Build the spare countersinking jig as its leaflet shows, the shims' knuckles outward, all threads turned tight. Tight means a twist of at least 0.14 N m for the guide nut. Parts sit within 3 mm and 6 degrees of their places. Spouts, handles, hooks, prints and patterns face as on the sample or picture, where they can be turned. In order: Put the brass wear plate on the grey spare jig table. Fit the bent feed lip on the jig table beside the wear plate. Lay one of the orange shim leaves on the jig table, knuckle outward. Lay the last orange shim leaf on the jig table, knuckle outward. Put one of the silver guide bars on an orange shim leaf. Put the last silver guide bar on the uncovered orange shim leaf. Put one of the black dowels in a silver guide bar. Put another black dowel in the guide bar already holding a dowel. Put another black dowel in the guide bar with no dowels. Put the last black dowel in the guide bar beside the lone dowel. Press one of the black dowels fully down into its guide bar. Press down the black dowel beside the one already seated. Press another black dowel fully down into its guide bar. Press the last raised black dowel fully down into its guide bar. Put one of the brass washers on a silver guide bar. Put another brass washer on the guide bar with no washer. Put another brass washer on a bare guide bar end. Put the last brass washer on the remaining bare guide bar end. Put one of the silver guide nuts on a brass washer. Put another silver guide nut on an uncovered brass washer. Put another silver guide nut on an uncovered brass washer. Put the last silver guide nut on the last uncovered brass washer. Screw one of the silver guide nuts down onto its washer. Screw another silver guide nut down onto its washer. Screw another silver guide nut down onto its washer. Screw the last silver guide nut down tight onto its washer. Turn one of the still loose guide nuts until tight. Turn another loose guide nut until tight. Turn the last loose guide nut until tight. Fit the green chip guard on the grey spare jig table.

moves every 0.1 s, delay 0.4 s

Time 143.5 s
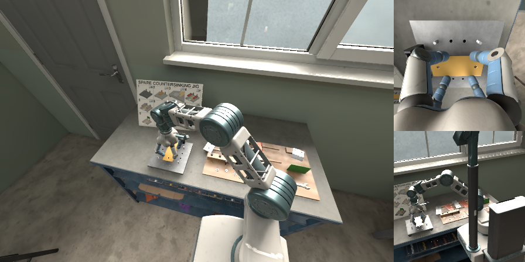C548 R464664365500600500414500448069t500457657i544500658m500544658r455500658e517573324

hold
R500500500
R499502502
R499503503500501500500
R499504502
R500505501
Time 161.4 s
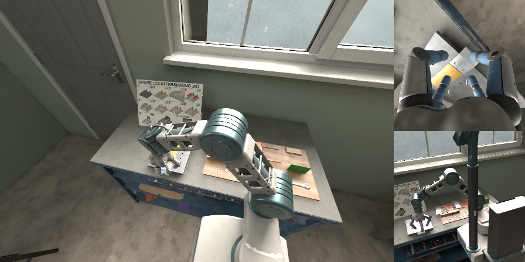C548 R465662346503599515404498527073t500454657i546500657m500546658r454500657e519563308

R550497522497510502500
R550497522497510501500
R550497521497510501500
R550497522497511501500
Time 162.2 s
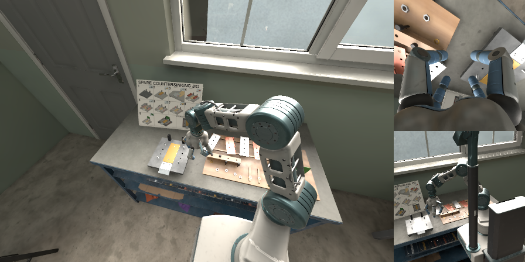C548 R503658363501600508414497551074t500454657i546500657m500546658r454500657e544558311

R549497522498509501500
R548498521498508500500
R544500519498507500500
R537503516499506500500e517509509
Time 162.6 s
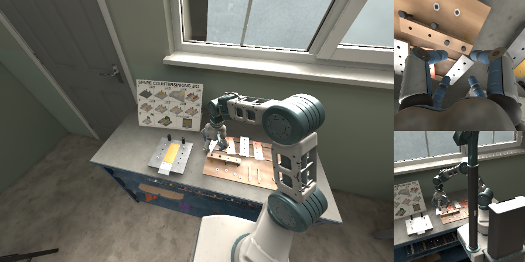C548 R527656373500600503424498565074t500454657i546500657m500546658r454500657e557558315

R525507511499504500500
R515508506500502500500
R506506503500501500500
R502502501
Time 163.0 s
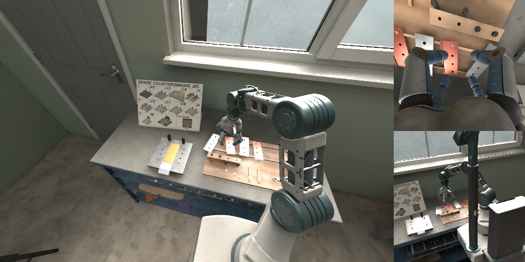C548 R544656380499600500430499572074t500454657i546500657m500546658r454500657e563559318

R500500500
hold
hold
hold
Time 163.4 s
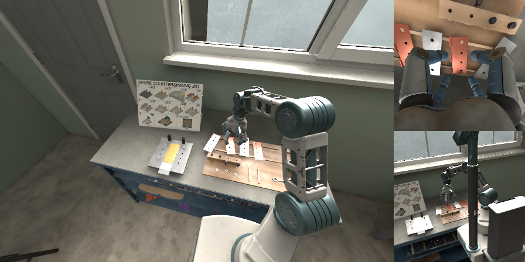C548 R550659383499600499433500574074t500454657i546500657m500546658r454500657e567562320

hold
R500507500
R499515500
R499520500500500499500
R499521500
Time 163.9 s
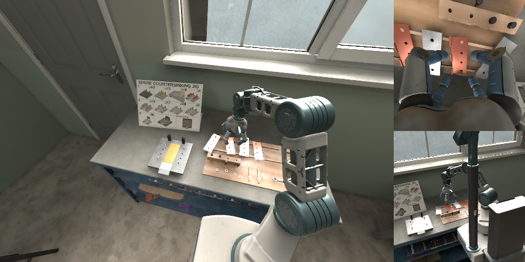C548 R550659383499600500433500574074t500454657i546500657m500546658r454500657e567562320

R500520500
R501517500
R501512500
R500508500
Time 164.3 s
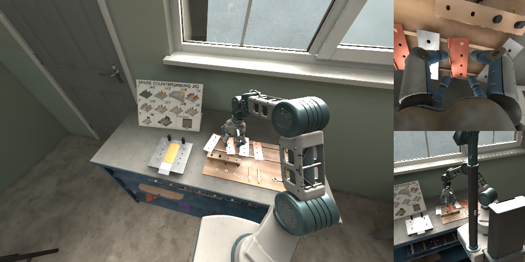C548 R549666383500600500432500574074t500454657i546500657m500546658r454500657e566564322

R500504500
hold
hold
Rt500511500i488500500m500488500r511500500
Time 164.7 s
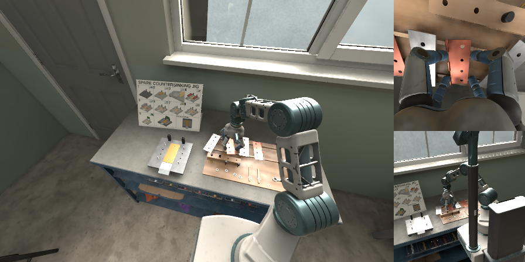C548 R550672383500600500433500574074t500454657i546500657m500546658r454500657e565567325

hold
Rt500511500i488500500m500488500r511500500
Rt500504500i499500499m500496499r504500500
Rt500504498i493500497m500492497r506500498
Rt500509496i485500494m500485494r513500495
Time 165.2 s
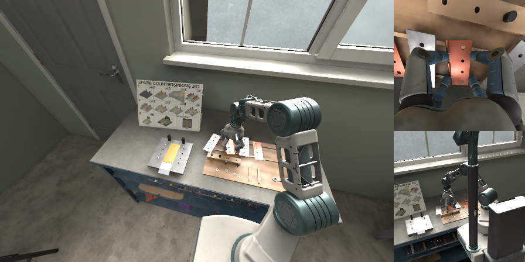C548 R549673383500600500433500574059t500461657i539500658m500539658r461500657e565567325

Rt500512495i480500493m500480493r518500493
Rm500481493
hold
hold
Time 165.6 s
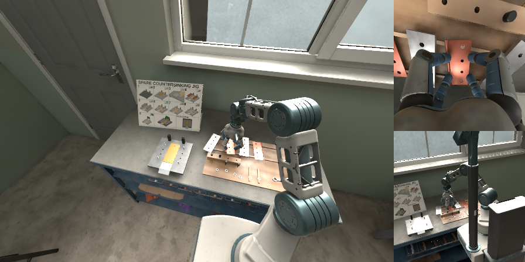C548 R550673383500600500433500574057t500462657i538500657m500538658r462500657e565567325

R499492499
R497483499500501500500
R487476496
R475475493500502500500
R461477489500503500500
R453482486500504500500
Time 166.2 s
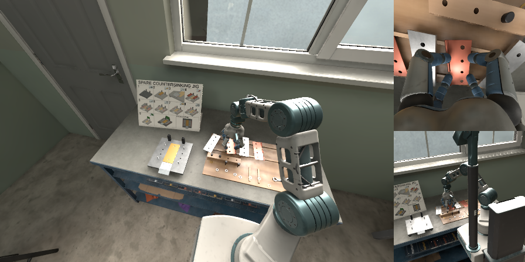C548 R549670383500600500433500574057t500462657i538500657m500538658r462500657e565565324

R449486484500504500500
R448489485500504500500
R448489485499504500500
R448490485499504500500
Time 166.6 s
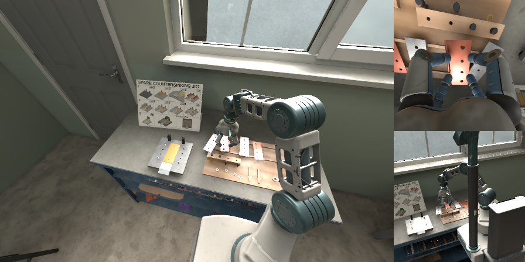C548 R537661379500600500436500576057t500462657i538500657m500538658r462500657e561562320

R448491485500504500500
R448493484500504501500
R447496484500504501500
R449500485500504500500e472508501
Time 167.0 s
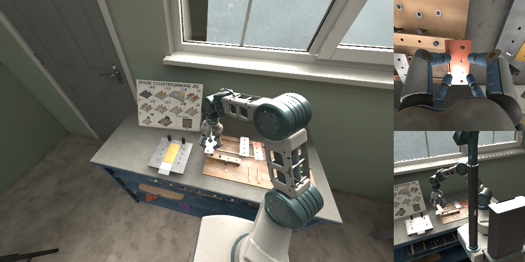C548 R515656373500600500440500580057t500462657i538500657m500538658r462500657e551560318

R456508487500503500500
R466515490500502500500
R480518494
R491517498500501501500
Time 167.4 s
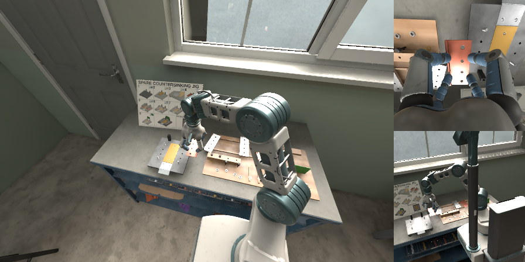C548 R490654365500600500446500584057t500462657i538500657m500538658r462500657e536561318

R499510499
hold
R500500500
hold
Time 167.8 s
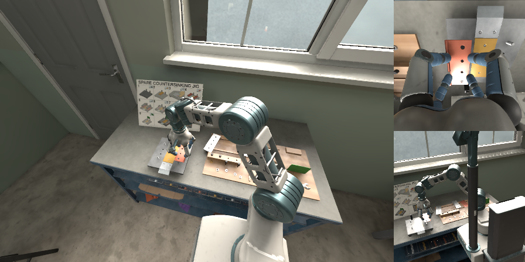C548 R480661362501600500448501586057t500462657i538500657m500538658r462500657e529564319

hold
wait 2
R500500500
R500502500
R500504500
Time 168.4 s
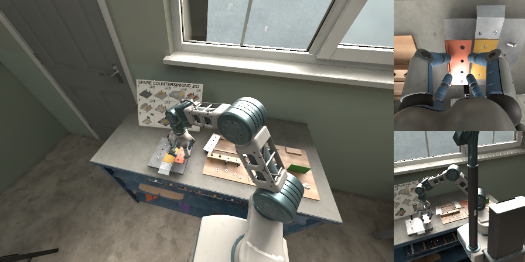C548 R480662362500600500449500586057t500462657i538500657m500538658r462500657e529565320

R500505500
R500506500
R500506500
R500506500
R500505500
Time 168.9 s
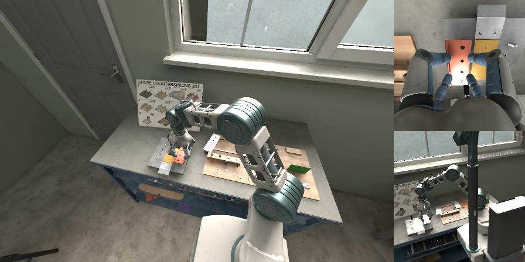C548 R480663362500600500449500586057t500462657i538500657m500538658r462500657e528565320

R500505500
R500505500
R501505500
R501506500
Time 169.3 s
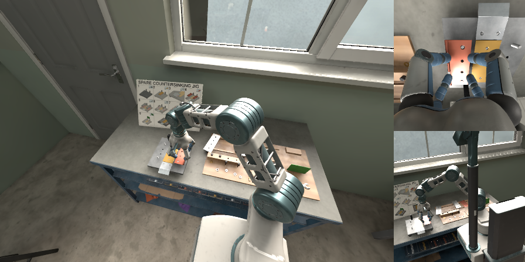C548 R480666362500600500449500586057t500462657i538500657m500538658r462500657e528566320

R500506500
R500505500
R500503500
hold
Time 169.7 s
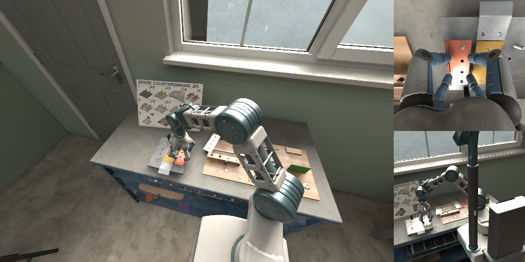C548 R480668362500600500448500586057t500462657i538500657m500538658r462500657e527567321

hold
Rt500510497i483500494m500483494r516500494
Rt500504499i491500497m500491497r508500497
R500500500500500500500t500497500i502500499m500502499r498500499
Rt500494500i506500500m500506500r494500500
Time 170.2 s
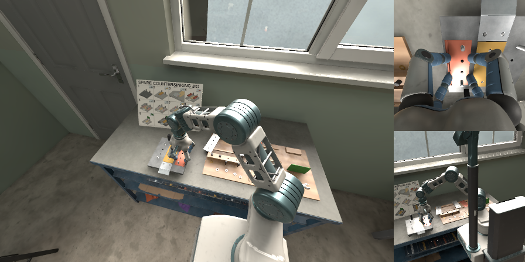C548 R480670362500600500448500586057t500462657i538500657m500538658r462500657e526567322

R500500500t500493500i507500500m500507500r493500500
Rt500495501i506500501r494500501
hold
hold
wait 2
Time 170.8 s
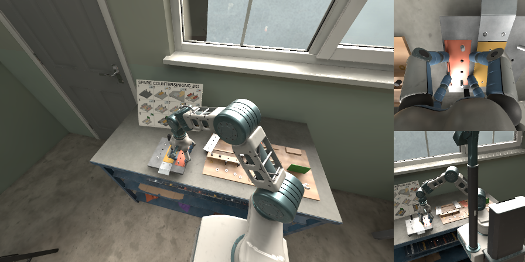C548 R480670362500600500449500586068t500456657i543500657m500543657r457500657e526567322

R500492500500501500500t500496500i504500500m500504500r495500500
R502483500500503500500i505500501m500505501r494500501
R510473501500507501500i503500500m500503500r497500500
R520468502500510500500t500501500i501500500m500500501r499500500
R534470503500514500500t500501500i499500500m500499500r501500500
R545476504500517500500
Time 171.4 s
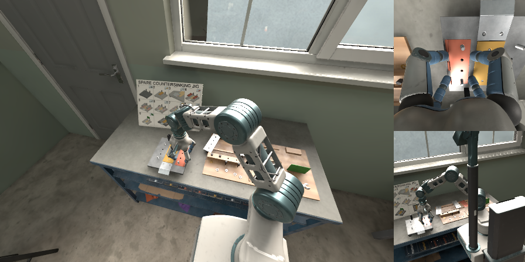C548 R480667362500600500449500586073t500454658i545500657m500546657r454500657e527567321

R552484505500519500500i499500500r501500500
R554490506500520500500
R555495506499521500500
R555498505499522499500
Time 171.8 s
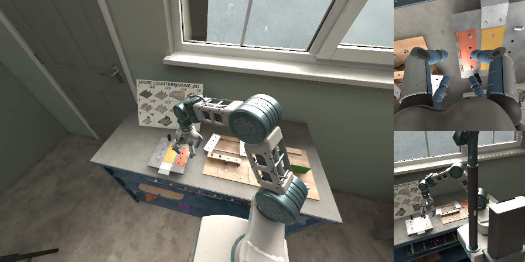C548 R491655363499600500465499594075t500453658i547500658m500547658r453500658e535561317

R555501505500523499500
R555502505500523500500
R556503505500523500500
R556503506500523500500
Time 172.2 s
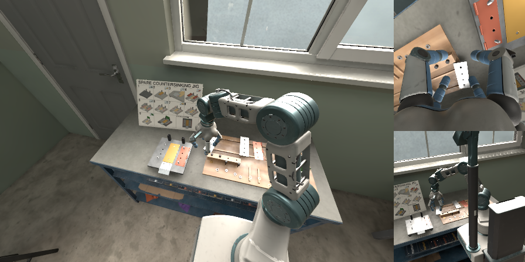C548 R514651366499600500494500600074t500453658i547500658m500547658r453500658e550556312

R554503506500523499500e524502496
R554503505500522499500
R556503505500521500500
R555503505500521500500
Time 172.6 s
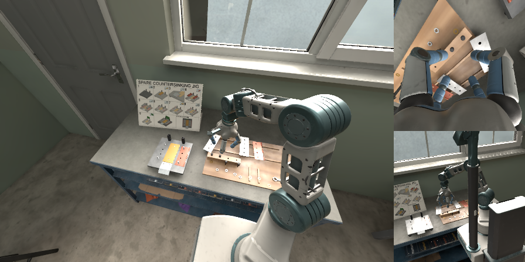C548 R540653368499600501532500595074t500453658i547500658m500547658r453500658e564554308

R555503506500520500500
R553503505500518500500
R548505505500515500500
R540507504500512499500
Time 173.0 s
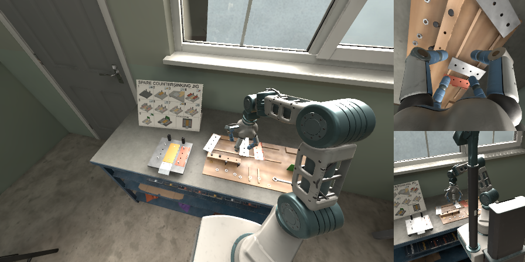C548 R564654371500600501561500579074t500453658i547500658m500547658r453500658e574555307

R528509503500508499500
R516510502500505500500
R507507500500503500500
hold
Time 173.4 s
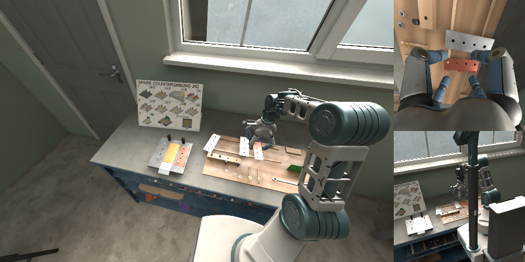C548 R582656372499600500576500565074t500453658i547500658m500547658r453500658e580556308

hold
hold
hold
hold
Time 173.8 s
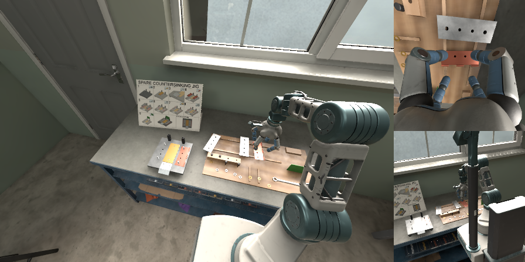C548 R588659373499600500581500559074t500453658i547500658m500547658r453500658e583558310

hold
R501507500
R501515500
R501520500500500499500
R501521500500500499500
R500520500
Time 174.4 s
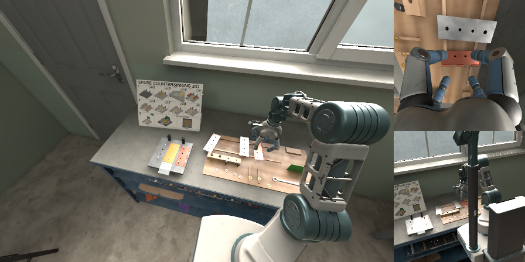C548 R588659373500600500581500559074t500453658i547500658m500547658r453500658e583558310

R500517500
R500513500500500500500
R500509500
hold
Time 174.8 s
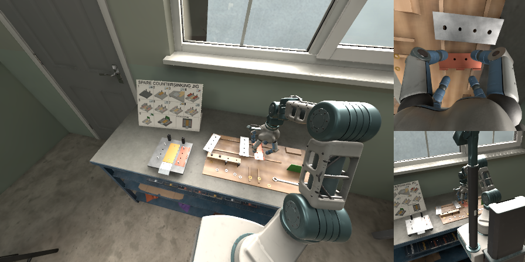C548 R589666373500600500580500559074t500453658i547500658m500547658r453500658e584560314

hold
hold
Rt500512500i488500500m500488500r512500500
hold
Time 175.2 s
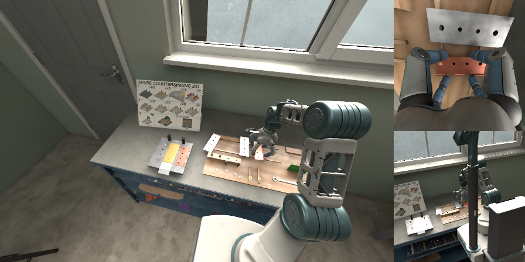C548 R589673373500600500581500559074t500453658i547500658m500547658r453500658e584562317

Rt500513500i487500500m500488500r512500500
Rt500501499i499500499m500499499r501500499
Rt500505497i493500497m500493497r507500497
Rt500510495i486500494m500485494r514500494
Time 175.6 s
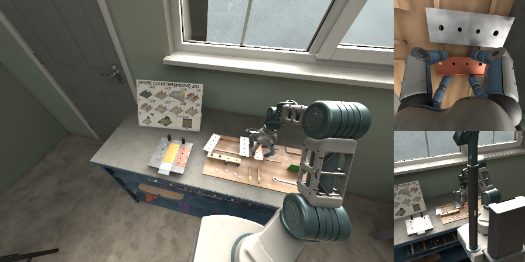C548 R589673373500600500580500559071t500455658i545500658m500545658r455500658e584562317

Rt500513495i481500493m500481493r519500493
hold
R500500500i482500494
hold
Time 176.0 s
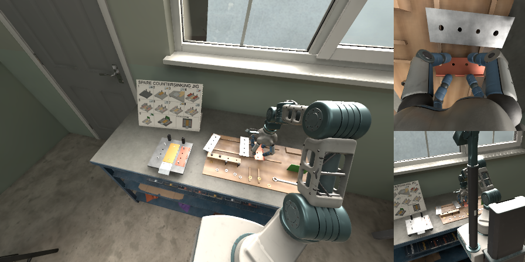C548 R589673373500600500581500559057t500462657i538500657m500539657r461500657e584562317

hold
R499491500500499500500
R497483500500496500500
R486478500500491500500
R473477499500485500500
R459481499500479500500e485494491
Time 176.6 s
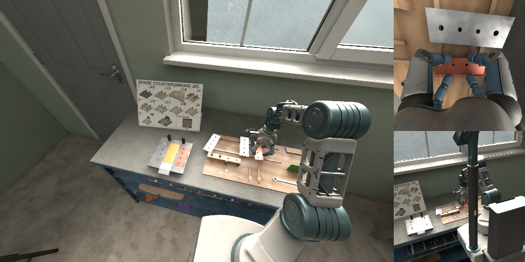C548 R589673373500600500581500559057t500462657i537500657m500538657r461500657e584562317

R451486499499475500500
R447490499499472500500
R444493500500469500500
R445495499500468501500
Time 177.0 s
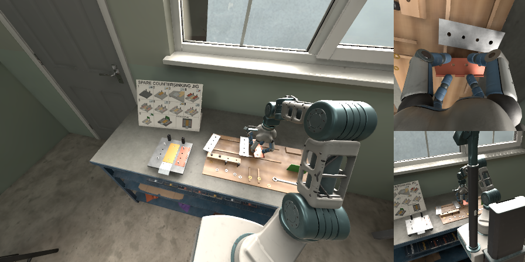C548 R581663373500600500569500572057t500462657i537500657m500538657r461500657e579558312

R446495499500467501500
R446495500500465500500
R445494500500464500500
R446494500500465501500
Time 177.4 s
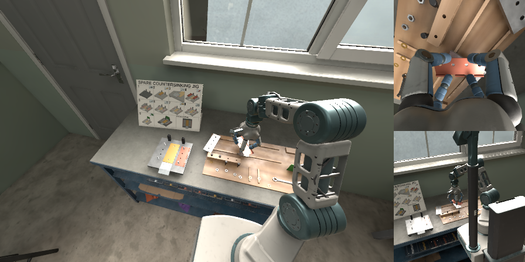C548 R561660372501600500539500592057t500462657i537500657m500538657r461500657e572557312

R447495499500464501500
R447495499500464500500
R447495499500464500500
R447495499500464500500
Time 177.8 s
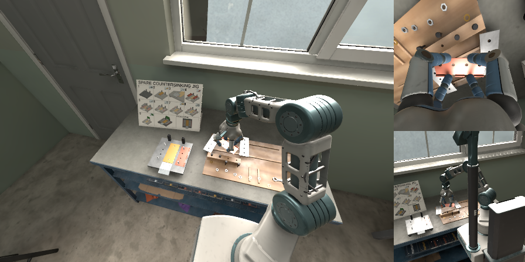C548 R535657372500600500482500598057t500462657i537500657m500538657r461500657e559558315

R447495499500464500500
R446494500500464501500e471512509
R446494499500464501500
R446495499500465500500
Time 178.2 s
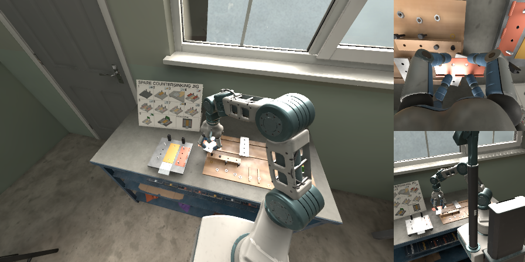C548 R512656372500600500434500575057t500462657i537500657m500538657r461500657e547560318

R445495499500466500500
R445497499500467500500
R447498499501469501500
R447502500501471501500
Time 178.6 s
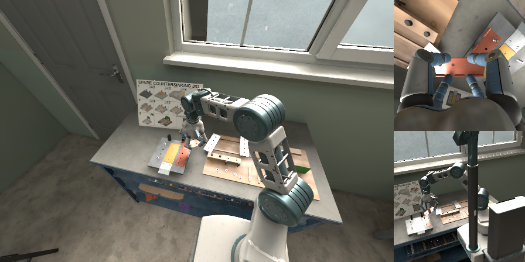C548 R489653371500600500405500531057t500462657i537500657m500538657r461500657e533565322

R448506500501473501500
R456513499500477500500
R467518499500481500500
R481520500501487501500
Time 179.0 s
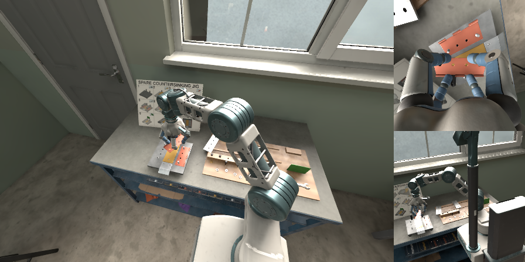C548 R469652371500600499401500489057t500462657i537500657m500538657r461500657e521569324

R492517500501492501500
R499509500
hold
hold
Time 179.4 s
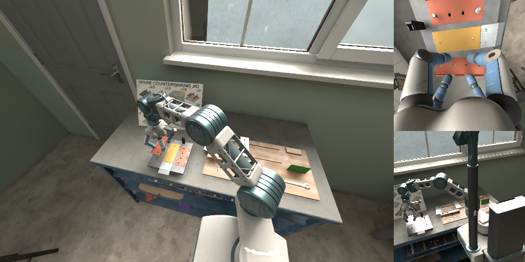C548 R450657371501600499411500455057t500462657i537500657m500538657r461500657e506578328

R501499500500500500500
hold
hold
hold
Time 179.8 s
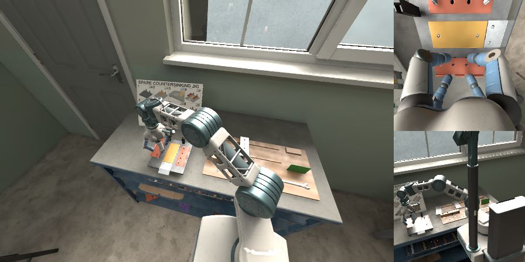C548 R448662371500600500414500449057t500462657i537500657m500538657r461500657e504580328

R500501499
R501503498501500500500
R501504498
R501504499
R500505500
R500506500
R500505500
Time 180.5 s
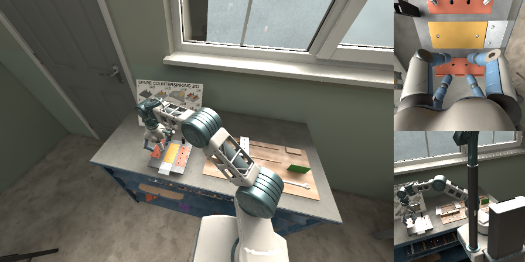C548 R448662371500600500414500449057t500462657i537500657m500538657r461500657e504580328

R500505500
R500505500
R500506500
R500505500
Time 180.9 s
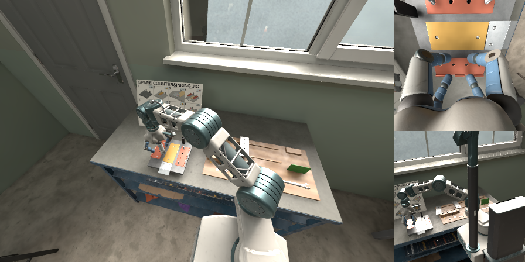C548 R448665370500600501414500449057t500462657i537500657m500538657r461500657e504581328

R500505500
R500506500
R501506500
R501504500
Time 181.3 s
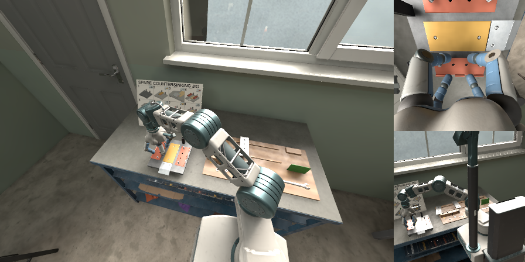C548 R448667371500600501414500449057t500462657i537500657m500538657r461500657e503582328

hold
R500500500
hold
R500500499500499500500
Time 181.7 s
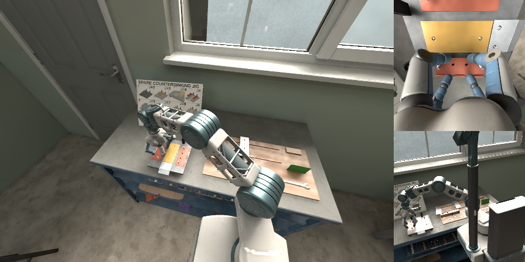C548 R448670370500600501414500449057t500462657i537500657m500538657r461500657e503582328

Rt500509497i486500495m500485495r515500495
Rt500502499i496500498m500495498r506500498
R500500500t500495500i505500500m500504500r496500500
Rt500493500i507500500m500506500r494500500
Rt500492501i508500501m500507500r493500500
